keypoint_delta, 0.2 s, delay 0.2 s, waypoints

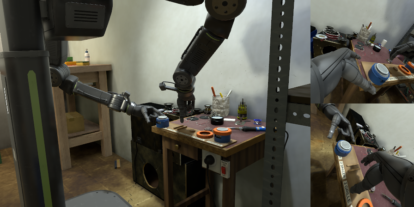R 97 237 919, -1 100 0, 16 0 99, 72, tips 13 -3 104, 20 81 105, 6 82 105, -8 34 56, -18 33 50. L -2 272 1037, 60 44 -67, -74 0 -67, 61, tips 12 11 103, 13 -89 104, 5 -36 62, -9 -34 55, -18 -33 50. Base. Camera 858, -1 19 98, 100 4 0

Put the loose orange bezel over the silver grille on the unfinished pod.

R566512435491499497512500502t500500500i500500500m500500500r500499499l500499500 L500500500503500503497500497t500499500i500500500m500500500r500500499l500500499 B500501500
